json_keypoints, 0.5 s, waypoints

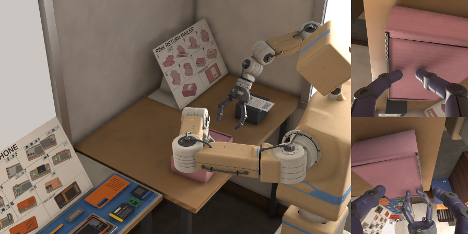R 440 -103 946, 4 61 -79, -99 14 6, 72, tips 0 -45 146, 0 44 147. L 441 52 889, 15 -47 -87, 96 29 1, 19, tips 0 17 146, 0 -18 147. Base. Camera -371 1386 2135, 48 -67 -57, -81 -58 0
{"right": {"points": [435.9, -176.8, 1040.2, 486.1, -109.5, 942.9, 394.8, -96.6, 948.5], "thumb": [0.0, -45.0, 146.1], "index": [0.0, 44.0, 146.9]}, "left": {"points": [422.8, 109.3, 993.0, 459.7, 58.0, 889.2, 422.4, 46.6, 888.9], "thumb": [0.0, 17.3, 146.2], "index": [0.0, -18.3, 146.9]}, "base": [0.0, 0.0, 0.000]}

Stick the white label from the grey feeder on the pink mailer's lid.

{"right": {"points": [366.3, -294.8, 1018.8, 436.8, -230.9, 939.8, 381.2, -225.0, 917.8], "thumb": [0.0, -29.8, 146.2], "index": [0.0, 28.8, 146.9]}, "left": {"points": [460.2, 164.0, 1036.1, 500.8, 100.9, 940.3, 461.6, 88.8, 940.4], "thumb": [0.0, 19.7, 146.5], "index": [0.0, -18.3, 146.4]}, "base": [-0.2, 0.0, 0.000]}
